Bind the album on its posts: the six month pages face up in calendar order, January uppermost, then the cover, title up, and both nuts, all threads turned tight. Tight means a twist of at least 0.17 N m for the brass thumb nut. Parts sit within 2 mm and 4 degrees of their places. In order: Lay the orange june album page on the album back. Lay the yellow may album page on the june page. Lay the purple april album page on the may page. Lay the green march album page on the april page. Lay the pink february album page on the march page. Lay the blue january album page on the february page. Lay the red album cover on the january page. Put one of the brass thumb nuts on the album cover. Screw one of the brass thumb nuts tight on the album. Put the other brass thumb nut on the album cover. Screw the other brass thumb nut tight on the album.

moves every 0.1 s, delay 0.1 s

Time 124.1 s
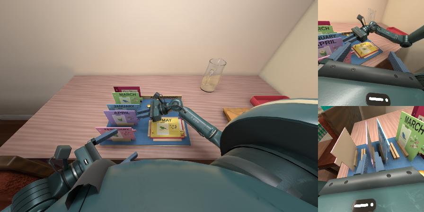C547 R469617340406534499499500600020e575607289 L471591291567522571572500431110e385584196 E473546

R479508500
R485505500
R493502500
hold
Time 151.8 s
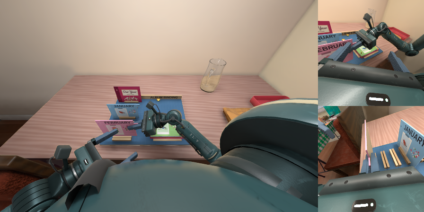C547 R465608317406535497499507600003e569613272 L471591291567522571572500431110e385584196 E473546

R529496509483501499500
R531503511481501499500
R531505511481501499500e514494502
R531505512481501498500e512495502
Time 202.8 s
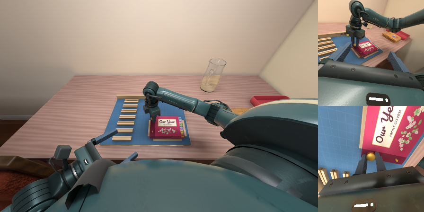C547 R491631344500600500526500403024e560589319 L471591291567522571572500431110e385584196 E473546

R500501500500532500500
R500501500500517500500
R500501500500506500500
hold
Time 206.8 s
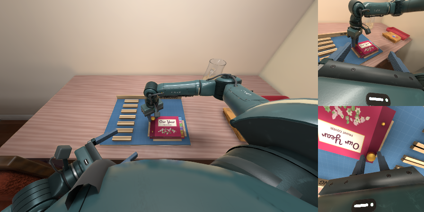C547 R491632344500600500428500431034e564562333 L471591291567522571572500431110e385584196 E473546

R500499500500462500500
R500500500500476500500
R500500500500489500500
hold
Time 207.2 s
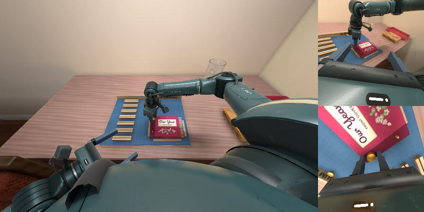C547 R491632344500600500459499409034e564561333 L471591291567522571572500431110e385584196 E473546

hold
R500500500501501500497
hold
R500500500500500500497
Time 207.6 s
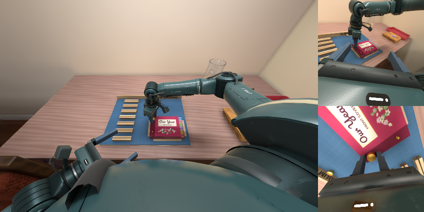C547 R491631344500600500459500409031e564561333 L471591291567522571572500431110e385584196 E473546

R500500500499500500497
hold
R500500500500500500497
hold
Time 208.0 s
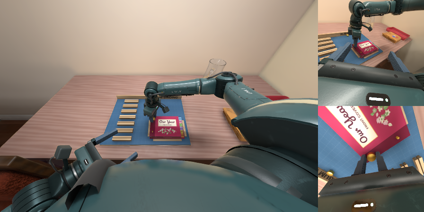C547 R491631344500600500459499409025e564561333 L471591291567522571572500431110e385584196 E473546

R500500501500500500497
hold
R500500501500500500497
R500500501501506500500
R500500501501516500500
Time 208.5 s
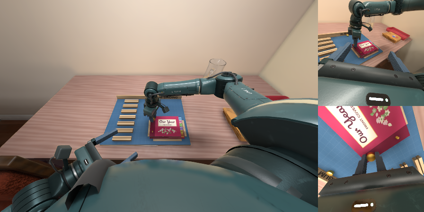C547 R491631344500600500458499409024e564561334 L471591291567522571572500431110e385584196 E473546

R500500501500530500497
R500500501500543500500
R500501501500552500500
R500501501500554500500
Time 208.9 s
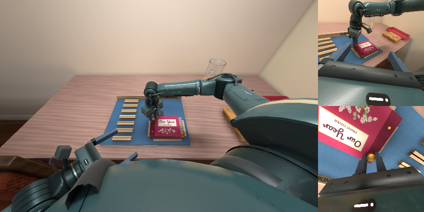C547 R491631344500600500415500447024e564563333 L471591291567522571572500431110e385584196 E473546

R500501501500555500500
R500501501500555501500
R500501501500555501500
R500501501500554501500
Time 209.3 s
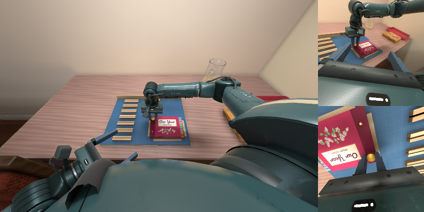C547 R492632344500600500403500524024e565567331 L471591292568522570571500430110e383584198 E473546

R501501501500555500500
R501501501500555500500
R501501501500555501500
R501501501500555501500
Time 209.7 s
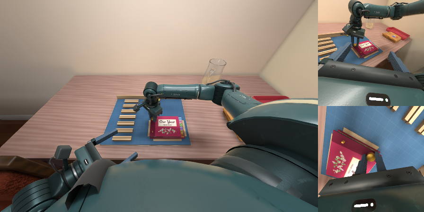C547 R491631344500600500439500579024e564568331 L471591291567522571572500431110e385584196 E473546

R501501501500554500500
R500501501500554500500
R500501500500555500500
R500501500500554500500
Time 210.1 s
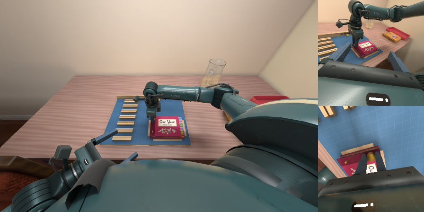C547 R491632344500600500523500597024e564573329 L471591291567522571572500431110e385584196 E473546

R500501500500553501500
R500501500500554501500
R500501499499554500500
R500501499499554500500
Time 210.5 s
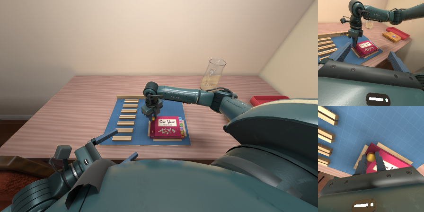C547 R491632344500600500585500553024e564577327 L471591291567522571572500431110e385584196 E473546

R499501499499554501500
R499501499500554501500
R499501500500554501500
R499501500500553500500
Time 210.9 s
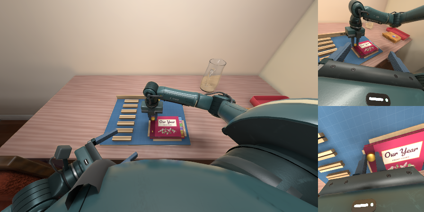C547 R491632344500600500599500487024e563580325 L471591291567522571572500431110e385584196 E473546

R499501500499554501500
R499501500500554501500
R499501500500554501500
R499501500500554501500
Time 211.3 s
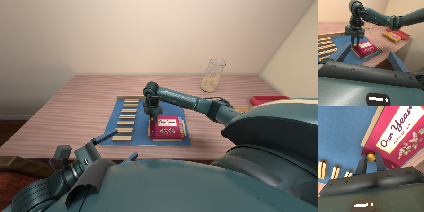C547 R491632344500600500553500415024e561586321 L471591291567522571572500431110e385584196 E473546

R498501500500548501500e493515490
R498501500500537500500
R498501500500524500500
hold
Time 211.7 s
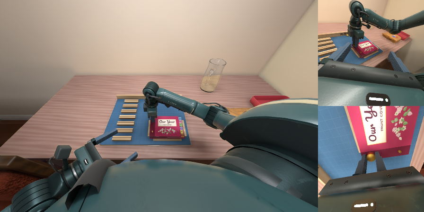C547 R492632345501600500498500400024e559591318 L471591292568522570571500430110e383584198 E473546

R498501500500502501500
hold
hold
R498501500500499501511
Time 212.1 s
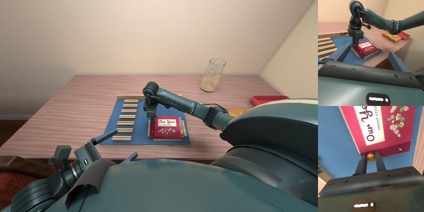C547 R492632345500600500496500400024e559591318 L471591292568522570571500430110e383584198 E473546

hold
hold
R500500501500500500500
R500499501500494500500
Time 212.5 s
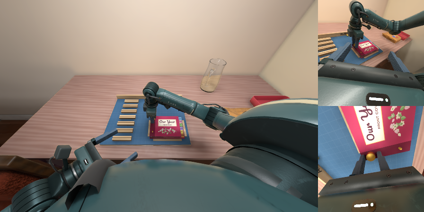C547 R491632344500600500497500400035e559591318 L471590291567522571572500431110e385584196 E473546

R500499500500484500500
R500500500500470500500
R500500500500457500500
R500500500501449500500
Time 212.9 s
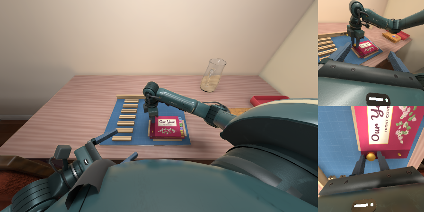C547 R491631344500600500537500407035e560588320 L471590291567522571572500431110e385584196 E473546

R501500500501447500500
R500500500500446500500
R500500501500446499500
R500500500500446499500
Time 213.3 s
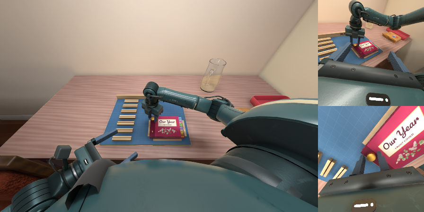C547 R491632344500600500592500461035e562582324 L471590291567522571572500431110e385584196 E473546

R501499500500447500500
R500499500500446500500
R500500500500446500500
R500500500500446500500
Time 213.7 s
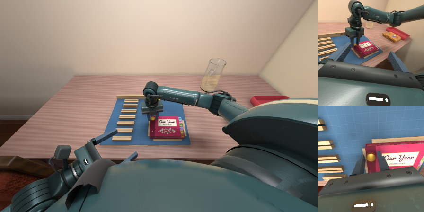C547 R491632344500600500593500537035e563577327 L471590291567522571572500431110e385584196 E473546

R500500501500446500500
R500500500500446500500
R500500500500446500500
R500500500500446500500
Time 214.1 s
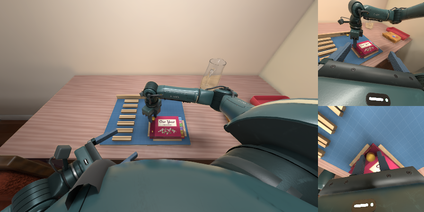C547 R491632344500600500549500587035e564574328 L471590291567522571572500431110e385584196 E473546

R500500500501446500500
R501500500501445500500
R500500500500446500500
R500500500500446500500
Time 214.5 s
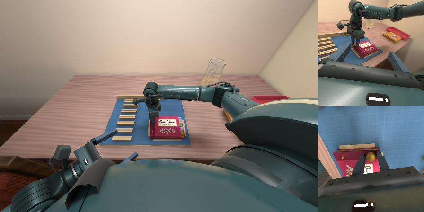C547 R491632344500600500463500593035e564570330 L471590291567522571572500431110e385584196 E473546

R500500500500447499500
R500499500500446499500
R500500500500446500500
R500500500500446500500
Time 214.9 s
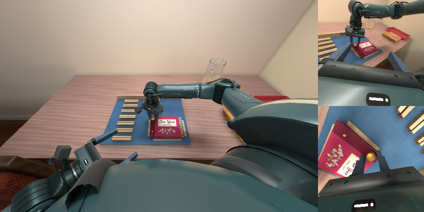C547 R491631344500600500413500549035e564567331 L471590291567522571572500431110e385584196 E473546

R500500500500446500500
R500500500500446500500
R501500500500446499500
R501500500501446499500
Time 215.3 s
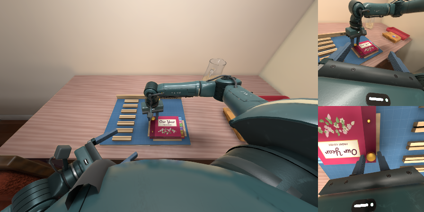C547 R491632344500600500407500463035e564563333 L471590291567522571572500431110e385584196 E473546

R500500500501446500500
R500500500500452500500
R500500500500462500500
R500500500500476500500
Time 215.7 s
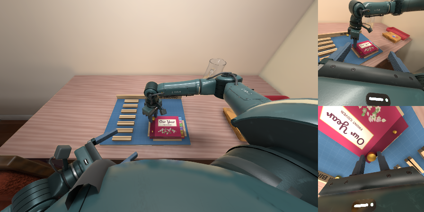C547 R491632344500600500452500412035e564561333 L471590291567522571572500431110e385584196 E473546

hold
R500500500500498500500
hold
R500500500500500500494
hold
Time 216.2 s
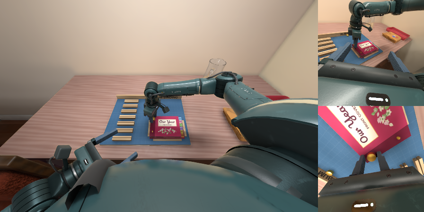C547 R491632344500600500460500408035e564561333 L471590291567522571572500431110e385584196 E473546

hold
R500500500500500500494
hold
R500500501500500500494
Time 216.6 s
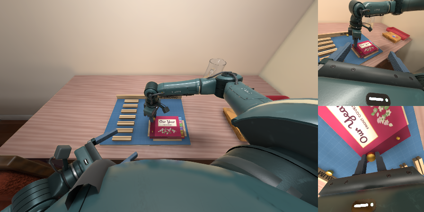C547 R491632344500600500460500408025e564561333 L471590291567522571572500431110e385584196 E473546

hold
hold
R500500501500506500500
R500500501500517500500
R500500501500531500500
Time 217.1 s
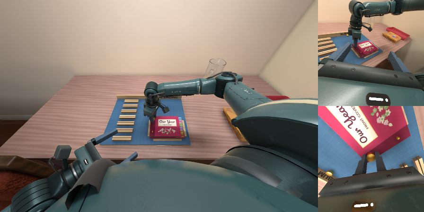C547 R491632344500600500455500411024e564561333 L471590291567522571572500431110e385584196 E473546

R500500501500545500500
R500500501500553500500
R500500501500556500500
R500500501500557500500
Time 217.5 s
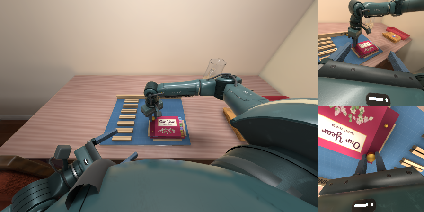C547 R491632344500600500415500448024e564563333 L471590291567522571572500431110e385584196 E473546

R500500501500557501500
R500500501500557501500
R500500501500556501500
R500500501500556501500
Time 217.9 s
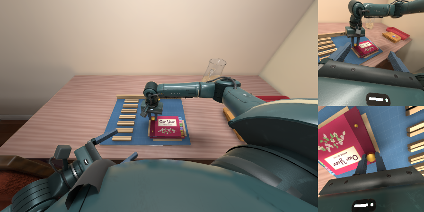C547 R491632344500600500404500526024e564566332 L471590291567522571572500431110e385584196 E473546

R500500501500556501500
R500500501500556500500
R500500501500556500500
R500500501500556500500
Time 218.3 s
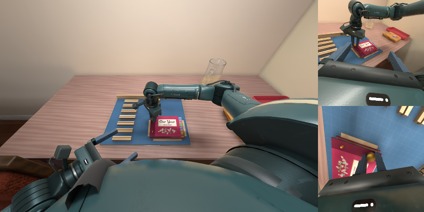C547 R491632344500600500462500593024e564570330 L471590291567522571572500431110e385584196 E473546

R500500500500556500500
R500500500500556500500
R500500500500555501500
R500500500500556501500
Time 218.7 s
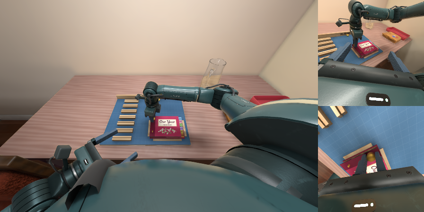C547 R491632344501600500532500595024e564573329 L471590291567522571572500431110e385584196 E473546

R500500500500556500500
R500500499500556500500
R500500499500556501500
R499500500500556501500
